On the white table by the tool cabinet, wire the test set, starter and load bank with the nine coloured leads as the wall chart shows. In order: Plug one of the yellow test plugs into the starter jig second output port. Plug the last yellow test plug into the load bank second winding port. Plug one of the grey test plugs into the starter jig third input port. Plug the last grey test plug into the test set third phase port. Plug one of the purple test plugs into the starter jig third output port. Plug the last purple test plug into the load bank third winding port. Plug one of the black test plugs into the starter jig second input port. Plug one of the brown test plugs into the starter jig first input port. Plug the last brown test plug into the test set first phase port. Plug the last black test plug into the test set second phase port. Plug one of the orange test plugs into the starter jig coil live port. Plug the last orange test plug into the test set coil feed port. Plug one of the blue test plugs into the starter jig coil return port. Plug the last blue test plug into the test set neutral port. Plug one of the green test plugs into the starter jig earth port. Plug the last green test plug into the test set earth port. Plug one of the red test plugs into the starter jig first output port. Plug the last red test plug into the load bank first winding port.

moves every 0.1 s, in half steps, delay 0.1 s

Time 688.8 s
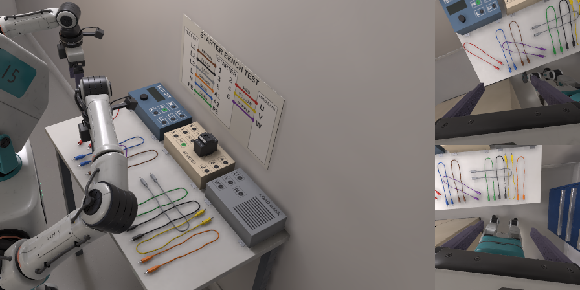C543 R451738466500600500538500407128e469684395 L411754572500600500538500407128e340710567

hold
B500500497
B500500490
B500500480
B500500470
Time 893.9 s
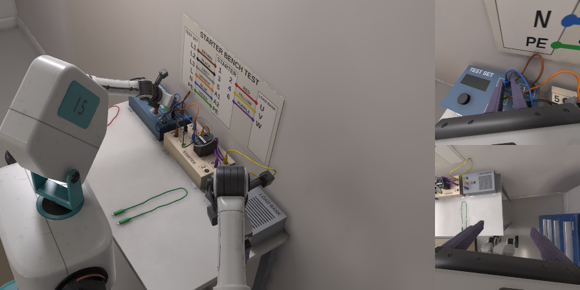C543 R532731417510596525539520410128e524703334 L487806630536569562587500450019e405735549

L483438462480508512500
L481446439475512514500
L485468410474512516500
L485490392475510519500
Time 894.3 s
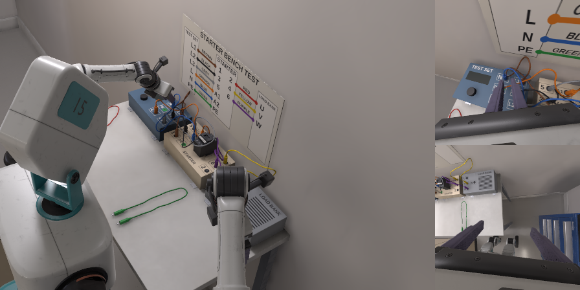C543 R532731416510596526539520410128e524704334 L484795620533581549584500445019e400729548

L489502385475510519500
L491512385475510519503
L491518385475510519500e501488498
L489524385475510519500e505488498
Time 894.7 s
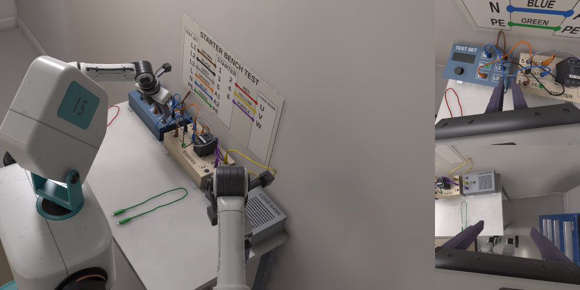C543 R532731416510596525539520410128e524704334 L482796595524592532579500439019e395726548

L488526386477512520500e507492499
L486530385477512520500
L485532387477510520500
L483534391478510521500
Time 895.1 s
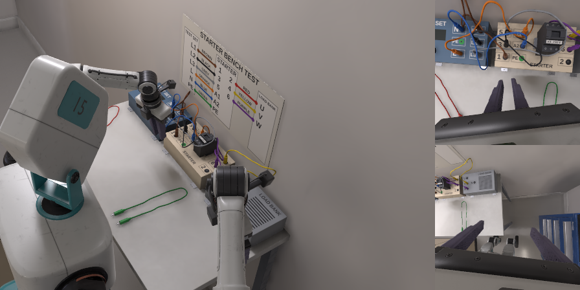C543 R532731417511596526539520410128e524703334 L478802568511599512573500432022e397725548

L483536391478510522500
L483536391478510522500e538496499
L482536393478510521500
L481534392480510521500
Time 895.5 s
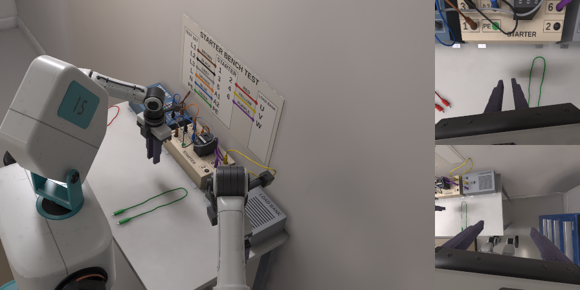C543 R532731417510596525539520410128e524703334 L475809547497600498568500427022e403725548

L480532389479510523500
L483528391480512521500
L482528390480512521500e558506491
L482524399481510524500
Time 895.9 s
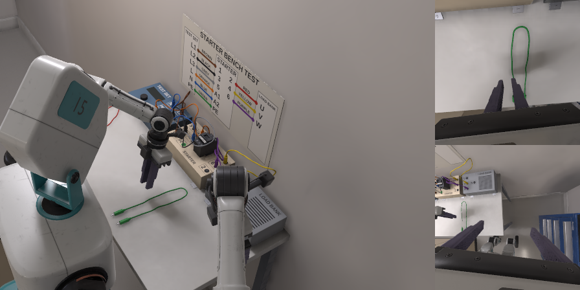C543 R532731417511596525539520410128e524703334 L471816520478596483561500421022e416726546

L485518414481510524500
L490512435483510521500
L494506454487508516500
L496504473493504510500
